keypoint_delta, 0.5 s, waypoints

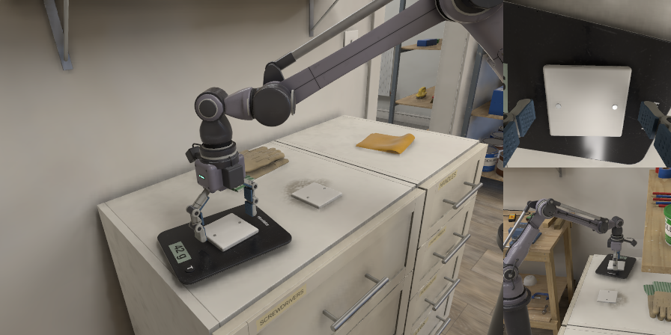R -72 362 545, 0 100 0, 76 0 65, 106. Camera 395, -3 41 91, 100 7 0

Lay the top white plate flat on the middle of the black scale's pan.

R500428500
